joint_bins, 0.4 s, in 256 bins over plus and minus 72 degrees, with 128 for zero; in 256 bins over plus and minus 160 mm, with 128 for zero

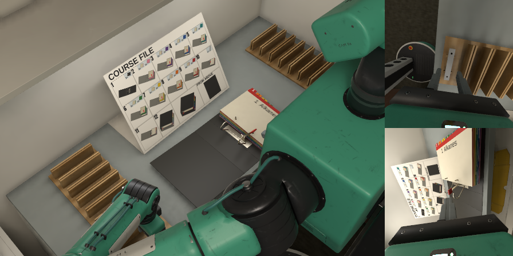R joints 28 48 -106 134 -43 -94 11, 328 -176 971, 86 -1 -50, -50 1 -86, 0. L joints 58 64 -102 125 53 -68 -22, 365 289 929, 0 0 -100, 100 -4 0, 38. Torso joints 836. Base. Camera -86 574 2086, 42 -43 -79, -72 -70 0

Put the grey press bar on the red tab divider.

128 128 128 128 128 128 128 1 122 124 127 120 123 134 128 89 128 128 128 128
